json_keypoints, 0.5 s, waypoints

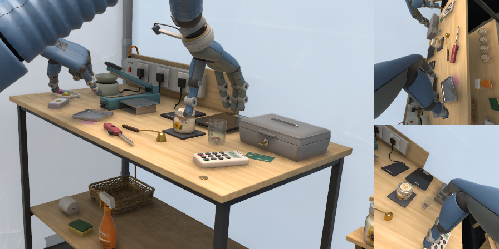R 830 -122 143, 0 0 -100, 100 0 0, 154, tips 26 -17 196, 37 167 199, 7 168 200, -22 168 194. L 679 390 126, 45 39 -81, -67 74 -1, 90, tips 27 6 198, 27 -150 202, 11 -70 118, -18 -65 106. Camera -172 -1029 459, 68 68 -27, 72 -70 5
{"right": {"points": [830.3, -122.2, 263.2, 743.5, -122.4, 143.2, 917.1, -122.4, 143.2], "thumb": [26.3, -17.3, 196.4], "index": [37.1, 167.0, 198.5], "middle": [7.0, 167.9, 199.6], "ring": [-22.1, 168.4, 193.7]}, "left": {"points": [625.9, 343.6, 222.4, 642.2, 431.1, 124.8, 716.4, 349.3, 126.4], "thumb": [26.6, 6.3, 198.3], "index": [26.8, -150.3, 202.1], "middle": [10.6, -69.9, 118.4], "ring": [-18.1, -64.8, 105.7]}}

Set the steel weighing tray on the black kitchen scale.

{"right": {"points": [830.6, -122.3, 262.9, 743.7, -122.4, 142.9, 917.3, -122.3, 142.8]}, "left": {"points": [667.8, 365.2, 131.1, 724.7, 452.5, 48.8, 773.7, 350.3, 52.4], "thumb": [26.7, 8.6, 197.8], "index": [26.5, -158.3, 199.5], "middle": [10.6, -70.2, 119.2], "ring": [-18.1, -65.0, 106.6]}}
